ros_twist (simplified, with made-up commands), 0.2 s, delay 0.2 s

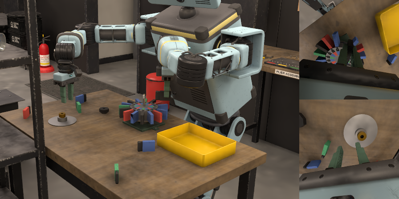R 514 -283 90, 0 0 -100, 94 34 0, 34. L 235 42 144, 0 -1 -100, 65 76 -1, 11. Base. Camera 1363 1268 682, -61 -72 -32, -77 64 2

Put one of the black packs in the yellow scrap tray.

right_twist: {linear: {x: -0.149, y: -0.069, z: -0.031}, angular: {x: -0.02, y: -0.03, z: -1.25}}
right_gripper: {position: 0.034}
left_twist: {linear: {x: 0.152, y: 0.264, z: -0.045}, angular: {x: -0.02, y: 0.01, z: 0.96}}
left_gripper: {position: 0.000}
cmd_vel: {linear: {x: 0.000, y: 0.000}, angular: {z: 0.00}}
